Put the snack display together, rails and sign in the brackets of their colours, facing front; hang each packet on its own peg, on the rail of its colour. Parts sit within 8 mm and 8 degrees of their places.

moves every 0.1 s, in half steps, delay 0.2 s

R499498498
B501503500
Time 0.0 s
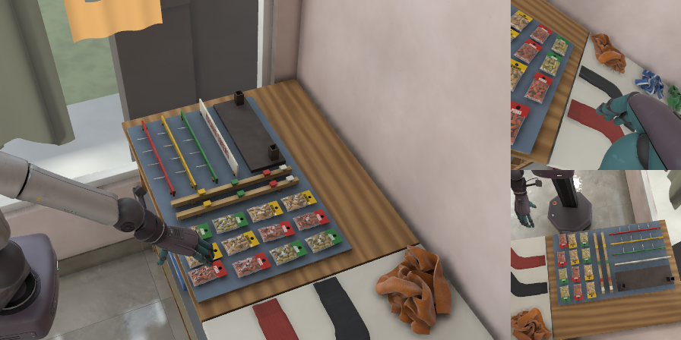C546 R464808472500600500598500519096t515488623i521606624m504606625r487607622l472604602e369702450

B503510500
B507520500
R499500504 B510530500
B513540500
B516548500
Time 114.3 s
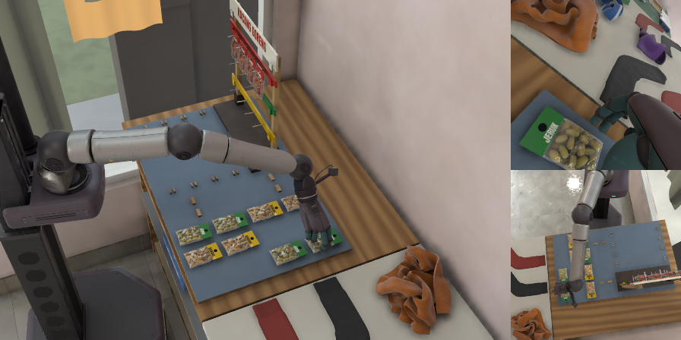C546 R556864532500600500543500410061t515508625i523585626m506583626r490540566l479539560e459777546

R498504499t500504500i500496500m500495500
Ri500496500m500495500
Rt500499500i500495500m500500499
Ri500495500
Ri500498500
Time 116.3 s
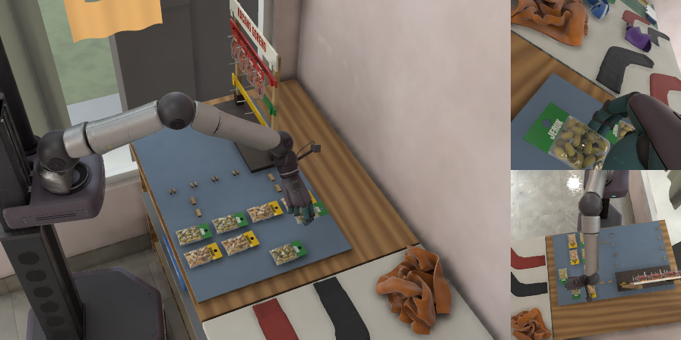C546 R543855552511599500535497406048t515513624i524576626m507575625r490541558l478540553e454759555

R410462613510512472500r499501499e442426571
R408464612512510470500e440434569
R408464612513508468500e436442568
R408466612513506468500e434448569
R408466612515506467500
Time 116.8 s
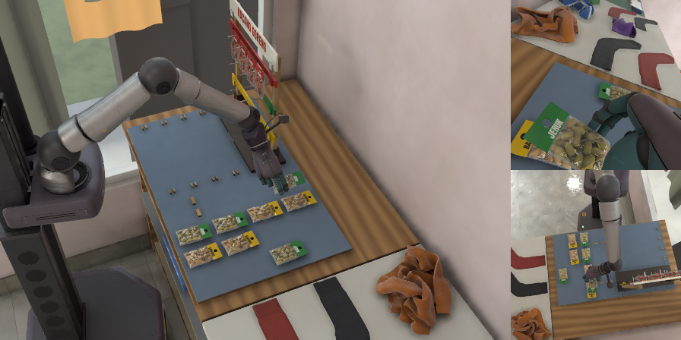C546 R526848576531595505527496404048t515513624i524576626m507575625r490542557l478541552e443742570

R411466611516504465500
R413466611516504463500
R412468613517502461500
R416468614517500461500
R415468616517498459500
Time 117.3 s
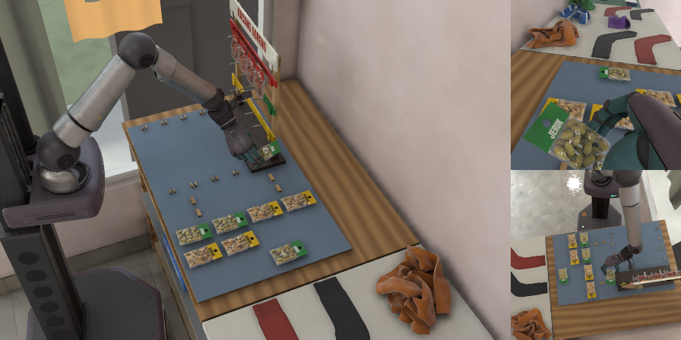C546 R508841600554583513523500403048t515513624i524576626m507575625r490542557l478541552e429732583

R421468618515496459500
R423470620515494459500e434514576
R426472621515494459500
R430474624515492459500
R436476626513492458500
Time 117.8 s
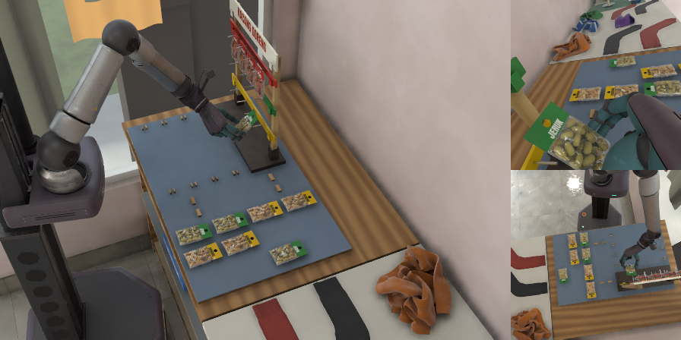C546 R493834625574563522526504403048t515513624i524576626m507575625r490542557l478541552e416731597

R439476629511492459500
R444478632510490461500
R450480634510490463500
R462484628507490465500
R470486620506490469500e461578560
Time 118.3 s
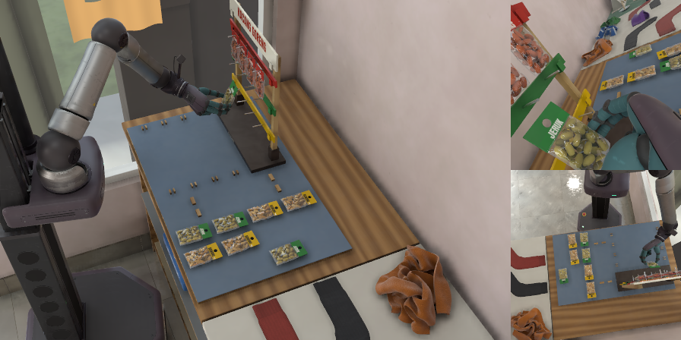C546 R481828653587537531533503406048t515513624i524576626m507575625r490542557l478541552e404740612

R485488595504492476500e471568546
R494490569502494484500
R500494537
hold
hold
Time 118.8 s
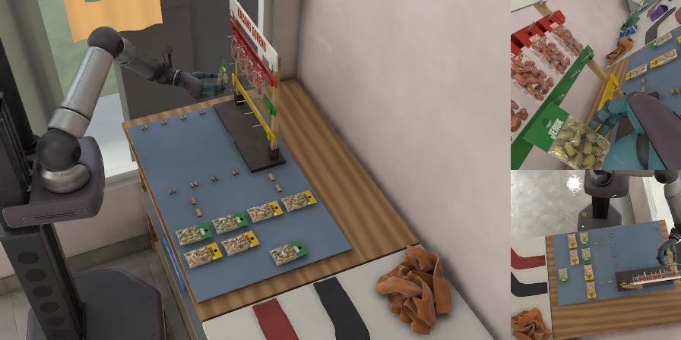C546 R476825674591520537538500407048t515513624i524576626m507575625r490542557l478541552e397754623

hold
R499498496500498500500
hold
hold
R499498498
hold
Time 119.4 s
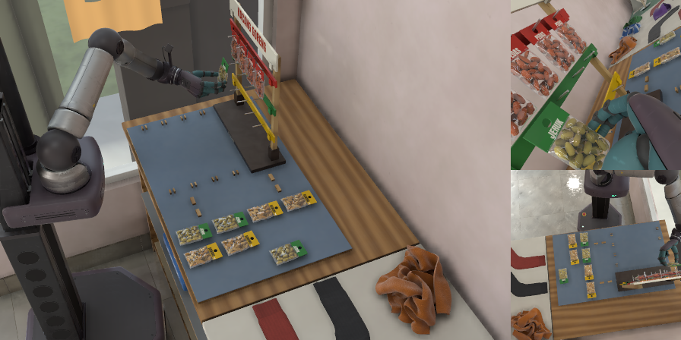C546 R477825676590519538539500408048t515513624i524576626m507575625r490542557l478541552e397755624

hold
R499498496
hold
hold
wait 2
R509500504501502496500
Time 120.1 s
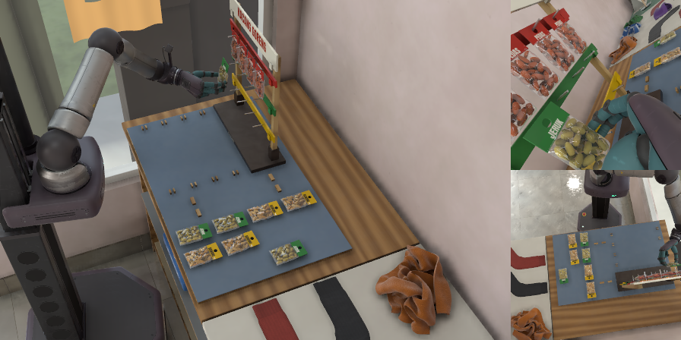C546 R477825675590519538539500408048t515513624i524576626m507575625r490542557l478541552e397755624

R522504510500502494500
R534508513
R538508514499500496500
R538508514
R536506514
R525504509
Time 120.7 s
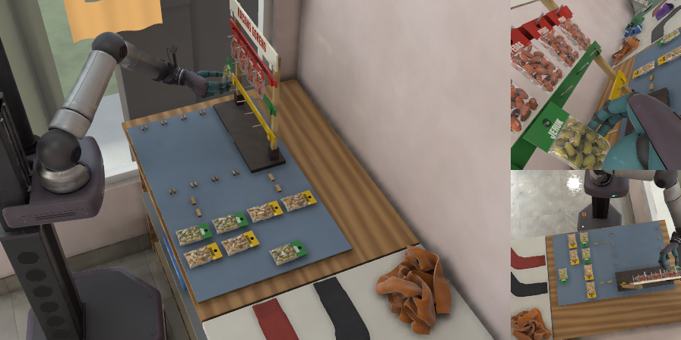C546 R481826678591517537538498408048t515513624i524576626m507575625r490542557l478541552e399760625

R514500504
Rt499506500m500496499
R499498498
hold
hold
